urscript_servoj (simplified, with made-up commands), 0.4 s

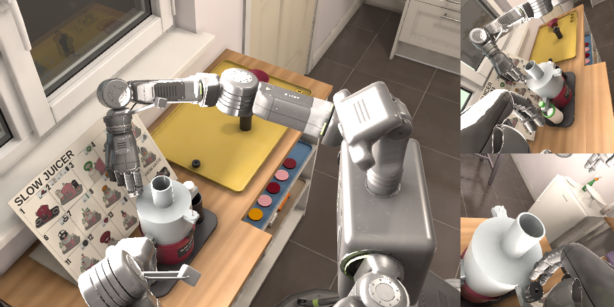R joints 105 13 -80 42 124 -95 -74, 584 -57 1022, 0 1 -100, -32 95 1, 33, tips 15 23 124, 23 71 126, 6 71 125, -10 40 66, -21 40 59. L joints 102 49 -48 82 114 -107 -31, 461 262 1153, 0 -1 -100, -20 98 -1, 32, tips 15 -23 124, 24 -70 125, 6 -70 125, -10 -40 66, -22 -39 59. Torso joints 221. Base. Camera 261 667 1957, 8 -67 -74, -99 -13 0
right: servoj([1.8277, 0.2325, -1.3995, 0.7302, 2.1594, -1.6522, -1.2859])
right: rq_move(166)
right: set_thumb([0.015, 0.023, 0.124])
right: set_index([0.023, 0.071, 0.126])
right: set_middle([0.006, 0.071, 0.125])
right: set_ring([-0.010, 0.040, 0.066])
right: set_little([-0.021, 0.040, 0.059])
left: servoj([1.7806, 0.8613, -0.8374, 1.4262, 1.9873, -1.8622, -0.5482])
left: rq_move(171)
left: set_thumb([0.015, -0.023, 0.124])
left: set_index([0.024, -0.070, 0.125])
left: set_middle([0.006, -0.070, 0.125])
left: set_ring([-0.010, -0.040, 0.066])
left: set_little([-0.022, -0.039, 0.059])
set_torso([0.221])
set_base([0.000, 0.000, 0.0000])

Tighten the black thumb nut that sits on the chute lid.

right: servoj([1.8494, 0.0495, -1.3984, 0.3874, 2.1295, -1.8828, -1.6117])
right: rq_move(165)
right: set_thumb([0.016, 0.023, 0.124])
right: set_middle([0.006, 0.072, 0.125])
right: set_little([-0.021, 0.039, 0.058])
left: servoj([1.7812, 0.8601, -0.8375, 1.4274, 1.9876, -1.8614, -0.5458])
left: rq_move(170)
left: set_little([-0.021, -0.039, 0.059])
set_base([0.000, 0.000, 0.0004])
